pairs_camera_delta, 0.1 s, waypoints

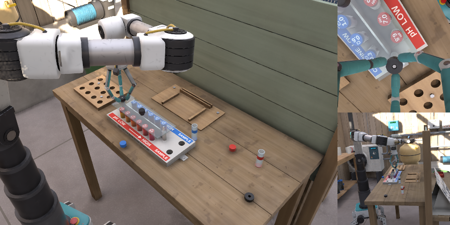R -188 -63 1226, 4 76 64, -92 -22 32, 26, tips 0 -20 198, 20 3 199, -13 12 199. Base. Camera 814, -4 -77 -64

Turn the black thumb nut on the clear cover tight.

position x=+9 y=-17 z=-27 rotation rx=+0.1 ry=+0.0 rz=-0.1 grip=+9 thumb thumb_x=+0 thumb_y=-6 thumb_z=+0 index index_x=+2 index_y=+6 index_z=-1 middle middle_x=-7 middle_y=+3 middle_z=+0 | base forward=+0 left=+1 turn_left=+0.0
